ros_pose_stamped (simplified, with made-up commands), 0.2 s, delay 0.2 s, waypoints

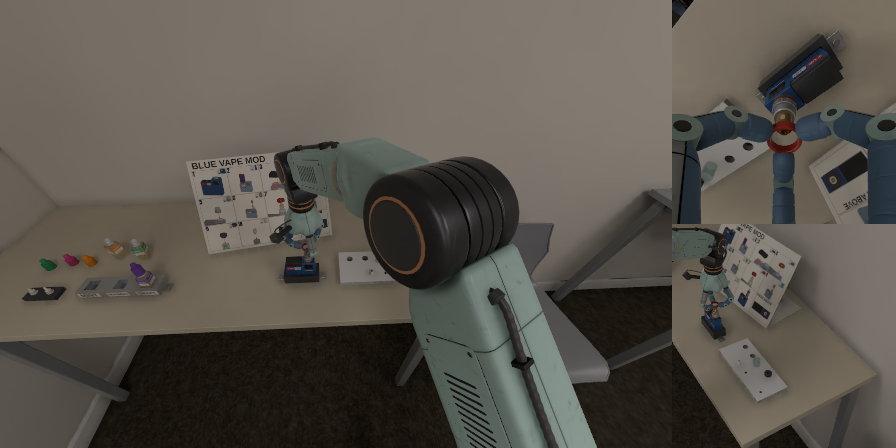R 509 267 981, -1 0 -100, 93 36 -1, 22, tips 0 -18 131, 17 9 131, -17 9 131. Camera 57 207 1498, 73 -3 -69, -4 -100 0
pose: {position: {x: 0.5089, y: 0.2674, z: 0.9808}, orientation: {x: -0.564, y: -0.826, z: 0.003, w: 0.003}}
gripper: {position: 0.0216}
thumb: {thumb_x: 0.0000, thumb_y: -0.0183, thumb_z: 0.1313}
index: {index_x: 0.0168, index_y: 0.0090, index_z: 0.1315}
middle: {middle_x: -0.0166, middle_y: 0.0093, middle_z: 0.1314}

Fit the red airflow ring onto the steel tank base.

pose: {position: {x: 0.5090, y: 0.2674, z: 0.9728}, orientation: {x: -0.566, y: -0.824, z: 0.000, w: 0.002}}
gripper: {position: 0.0070}
thumb: {thumb_x: 0.0000, thumb_y: -0.0077, thumb_z: 0.1247}
index: {index_x: 0.0004, index_y: -0.0002, index_z: 0.1197}
middle: {middle_x: -0.0007, middle_y: 0.0008, middle_z: 0.1196}
